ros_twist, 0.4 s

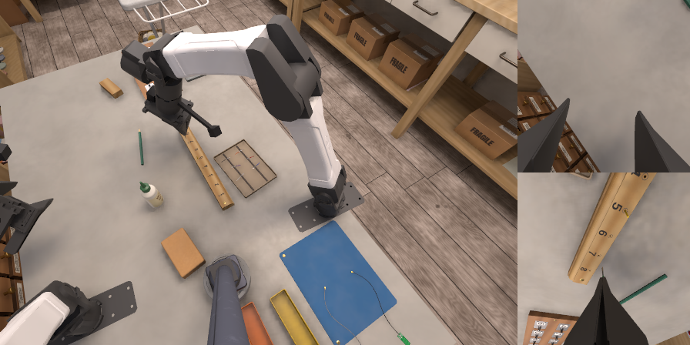R 390 -31 73, 24 22 -95, -68 74 0, 0. L 320 315 129, 54 -7 -84, -67 -64 -38, 75. Camera -100 -28 628, 45 -21 -87, -42 -91 0

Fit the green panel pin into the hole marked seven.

right_twist: {linear: {x: 0.002, y: 0.002, z: -0.008}, angular: {x: 0.01, y: -0.01, z: 0.00}}
right_gripper: {position: 0.000}
left_twist: {linear: {x: 0.000, y: 0.000, z: 0.000}, angular: {x: 0.00, y: 0.00, z: 0.00}}
left_gripper: {position: 0.075}
